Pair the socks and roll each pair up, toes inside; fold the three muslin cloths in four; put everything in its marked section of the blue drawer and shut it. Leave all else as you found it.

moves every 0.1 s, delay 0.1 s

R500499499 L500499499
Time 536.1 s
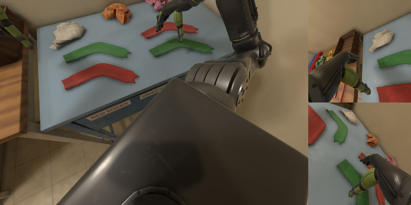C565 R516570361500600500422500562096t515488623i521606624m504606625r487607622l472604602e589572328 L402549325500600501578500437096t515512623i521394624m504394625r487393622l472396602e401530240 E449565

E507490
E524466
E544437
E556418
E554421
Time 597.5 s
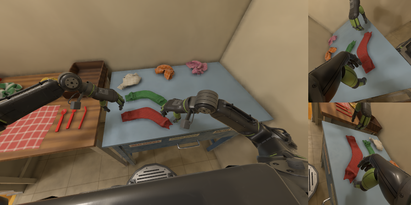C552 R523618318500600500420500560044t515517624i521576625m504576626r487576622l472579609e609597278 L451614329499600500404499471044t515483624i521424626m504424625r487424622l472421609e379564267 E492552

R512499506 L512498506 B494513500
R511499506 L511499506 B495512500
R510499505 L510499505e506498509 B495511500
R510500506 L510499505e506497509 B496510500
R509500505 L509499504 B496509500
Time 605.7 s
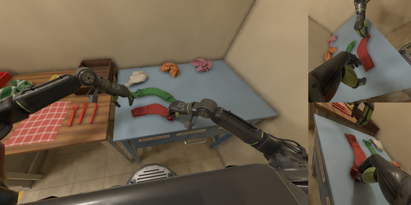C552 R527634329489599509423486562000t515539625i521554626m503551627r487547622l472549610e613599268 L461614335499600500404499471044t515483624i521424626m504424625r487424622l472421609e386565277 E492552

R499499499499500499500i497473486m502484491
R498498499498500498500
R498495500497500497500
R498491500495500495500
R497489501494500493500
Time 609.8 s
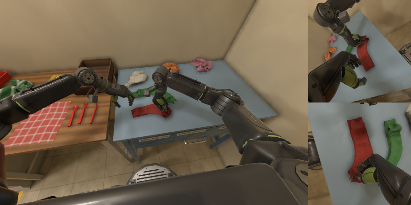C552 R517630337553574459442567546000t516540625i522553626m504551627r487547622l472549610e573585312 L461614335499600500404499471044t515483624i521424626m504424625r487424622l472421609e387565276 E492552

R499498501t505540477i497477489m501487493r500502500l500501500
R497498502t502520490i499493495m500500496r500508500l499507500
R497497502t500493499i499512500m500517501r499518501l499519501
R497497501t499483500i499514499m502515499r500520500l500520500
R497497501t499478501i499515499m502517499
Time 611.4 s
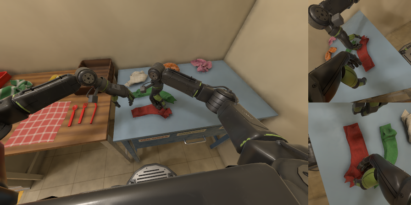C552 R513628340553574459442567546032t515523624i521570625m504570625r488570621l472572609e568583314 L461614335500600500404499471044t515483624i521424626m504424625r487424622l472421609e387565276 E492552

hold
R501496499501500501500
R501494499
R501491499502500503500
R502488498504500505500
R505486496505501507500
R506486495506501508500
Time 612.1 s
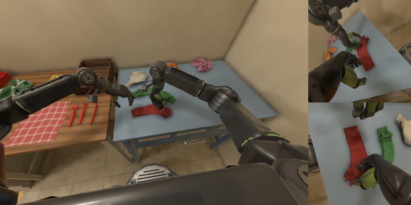C552 R513624340548579462438561549032t515523624i521570625m504570625r488570621l472572609e573582313 L461614335500600500404500471044t515483624i521424626m504424625r487424622l472421609e387565276 E492552

R508487493508500510500
R511488490509500511500
R514491488509500512500
R515494486509500513500
R516496485510501513500
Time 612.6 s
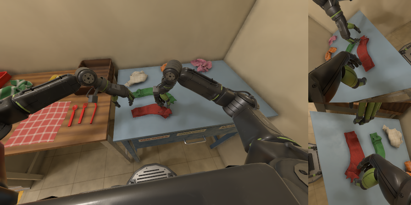C552 R517619337533591474429542556032t515523624i521570625m504570625r488570621l472572609e586584308 L461614335500600500404500471044t515483624i521424626m504424625r487424622l472421609e386565276 E492552

R516497485510501513500
R517497485510500513500
R516497485510500512500
R516497485510500512500
R516498485509500513500
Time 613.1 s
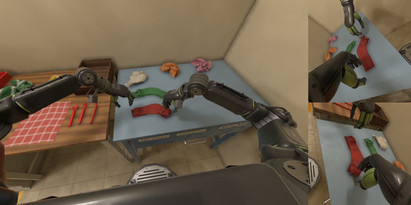C552 R525618330509599493422512562032t515523624i521570625m504570625r488570621l472572609e607585291 L461614335499600500404499471044t515483624i521424626m504424625r487424622l472421609e386565276 E492552

R514498486509500512500
R512498488508500511500
R510498490507500509500
R508498491505500507500
R505499493503500505500
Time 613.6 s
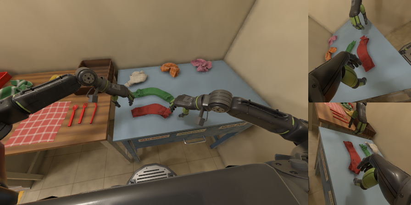C552 R531617323487599510423484561032t515523624i521570625m504570625r488570621l472572609e626575270 L461614335499600500404499471044t515483624i521424626m504424625r487424622l472421609e386565277 E492552

R503499496502500503500
hold
R500499499
hold
hold
Rt504502500i500504500m500501500
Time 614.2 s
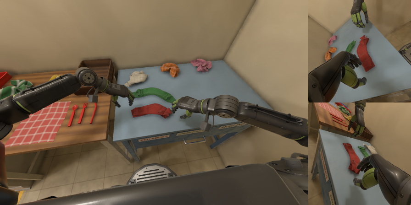C552 R533617322484598513423479561032t515523624i521570625m504570625r488570621l472572609e627572268 L461614335499600500404499471044t515483624i521424626m504424625r487424622l472421609e386565277 E492552

Rt528516498i501523500m500514504r499506501l500501500
Rt548535485i503546493m500539503r498523502l498509499
Rt546553469i505562476m500567487r497546496l492527494
Rt520560457i504545476m500563476r496557484l490541483
Rt494548463i503524482m501541476r497548476l492535482
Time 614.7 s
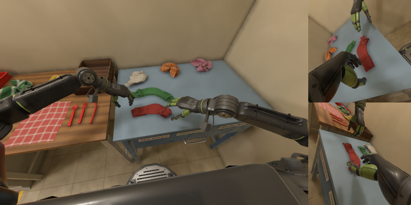C552 R533617322484598513423479561046t569565604i525626613m504624623r485605622l467591607e627573268 L461614335499600500404499471044t515483624i521424626m504424625r487424622l472421609e386565277 E492552

Rt487528479i501508492r498527481l496520486
Rt490511492i501506494m500507493r499512489l498508493
Rt494504499m500503497r500505495l499505494
R500500498501500500500t497502500l499504495
R501502497501500501500t498501499
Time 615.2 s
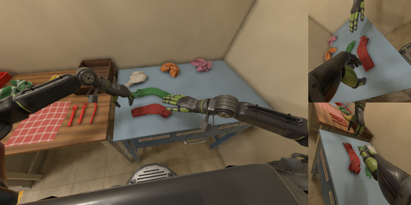C552 R533617322484598513423479561030t557603575i527643597m504653602r482644598l461621587e627573268 L461614335499600500404499471044t515483624i521424626m504424625r487424622l472421609e386565277 E492552

R503505496502500502500t499500500
R506509495502501503500t500500499
R508514493503501504500
R509518491504501505500
R510520490505500506500
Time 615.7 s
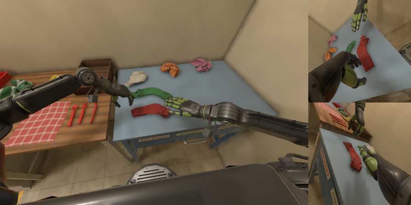C552 R535622320478596517425472560030t555604574i527643597m504653602r483645598l460623585e630569263 L461614335499600500404499471044t515483624i521424626m504424625r487424622l472421609e386565277 E492552

R511521489506500506500
R511521489505500506500
R509522490504500505500
R507521492504500504500
R505520494503500503500
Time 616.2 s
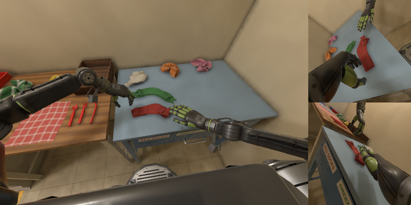C552 R540634315468591525429459557030t556604574i527643597m504653602r483645598l460623585e632568254 L461614335499600500404499471044t515483624i521424626m504424625r487424622l472421609e386565277 E492552

R502517497502501502500
R498514501
R494510503
R492506505
R490503506500499500500
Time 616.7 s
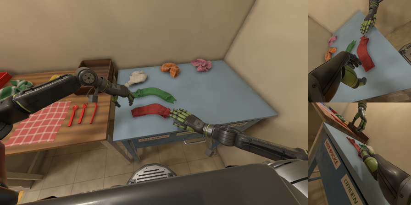C552 R540642316466590528430456556030t556604574i527643597m504653602r483645598l460623585e629578249 L461614335499600500404499471044t515483624i521424626m504424625r487424622l472421609e386565277 E492552

R490500507
R490499507e497503515
R489499507
R489499507
R489499507
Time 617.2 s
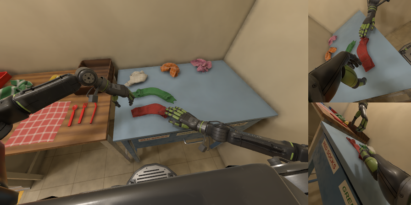C552 R534643320466590528430456556030t556604574i527643597m504653602r483645598l460623585e627581256 L461614335499600500404499471044t515483624i521424626m504424625r487424622l472421609e386565277 E492552

R489499507
R490500507
R491500506
R492500505
R493501505
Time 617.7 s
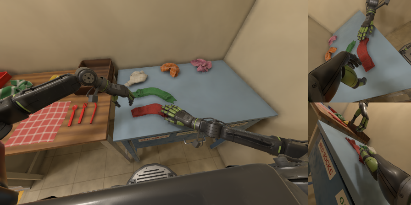C552 R529643324466590528430456556030t556604574i527643597m504653602r483645598l460623585e624584262 L461614335499600500404499471044t515483624i521424626m504424625r487424622l472421609e386565277 E492552

R493501504
R494501504
R496501503
R497500502
R497499501
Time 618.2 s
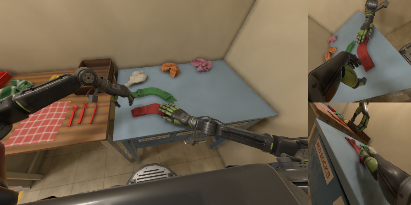C552 R526644327466590528430456556030t556604574i527643597m504653602r483645598l460623585e622587265 L461614335499600500404499471044t515483624i521424626m504424625r487424622l472421609e386565277 E492552

hold
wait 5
R500500499
R499501499
R499503498
R499504498
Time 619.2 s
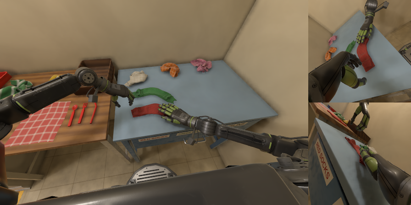C552 R526645327466590528430456556030t556604574i527643597m504653602r483645598l460623585e622588265 L461614335499600500404499471044t515483624i521424626m504424625r487424622l472421609e386565277 E492552

R499504498
R499504498
R499503498
hold
hold
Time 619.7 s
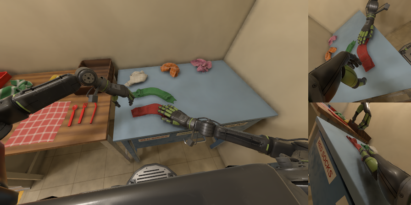C552 R525647326466590528430456556030t556604574i527643597m504653602r483645598l460623585e621590264 L461614335499600500404499471044t515483624i521424626m504424625r487424622l472421609e386565277 E492552

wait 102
R498499500
R497500501
R495500502
R493499504
R492498505
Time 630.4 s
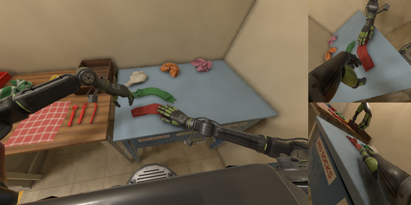C552 R524648327466590528430456556030t556604574i527643597m504653602r483645598l460623585e620591265 L461614335499600500404499471044t515483624i521424626m504424625r487423622l472421609e386565277 E492552

R492499504
R493499504500500499500
R493499504
R492499504500500500500
R492499504
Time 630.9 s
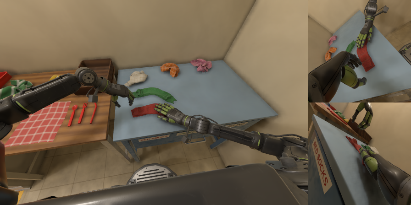C552 R520648330466590528429457556030t556604574i527643597m504653602r483645598l460623585e617593269 L461614335499600500404499471044t515483624i521424626m504424625r487424622l472421609e386565277 E492552

R493498504
R493499504
R495499503
R497499502
hold
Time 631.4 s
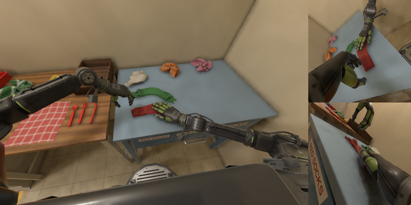C552 R516648332466590527430457556030t556604574i527643597m504653602r483645598l460623585e615594272 L461614335499600500404499471044t515483624i521424626m504424625r487424622l472421609e386565276 E492552

R499499499
hold
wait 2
R500497499
R500496499
R500493500
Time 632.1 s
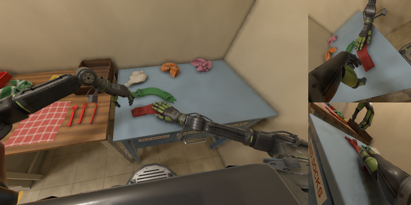C552 R516647333466590527430456556030t556604574i527643597m504653602r483645598l460623585e614595273 L461614335499600500404499471044t515483624i521424626m504424625r487424622l472421609e386565276 E492552

R500491499
R500488499
R501486499499500500500
R502482499
R504480498499500499500
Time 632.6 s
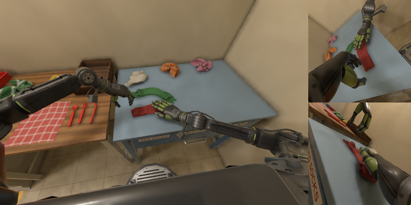C552 R516642333466590527430457556030t556604574i527643597m504653602r483645598l460623585e616592274 L461614335499600500404499471044t515483624i521424626m504424625r487424622l472421609e386565276 E492552

R506477498499500498500
R506476498498500498500
R507476499498499498500
R509476499498499497500
R509477498498500497500
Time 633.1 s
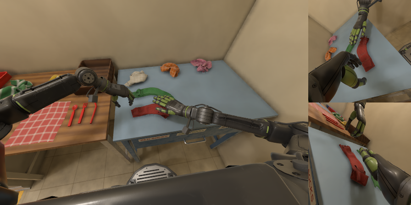C552 R519630332469592525428460557030t556604574i527643597m504653602r483645598l460623585e620582277 L461614335499600500404499471044t515483624i521424626m504424625r487424622l472421609e386565276 E492552

R507479497498500498500
R506482498498500498500
R505486499499500498500
R503490499
R502494499499500499500
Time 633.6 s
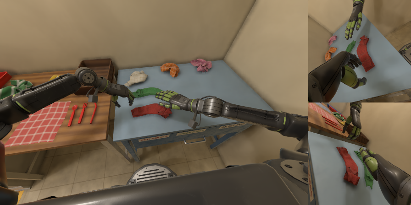C552 R523620332473594522427465559030t556604574i527643597m504653602r483645598l460623585e623573277 L461614335499600500404499471044t515483624i521424626m504424625r487424622l472421609e386565276 E492552

R501497499
R500498499
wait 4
R499499499
hold
hold
hold
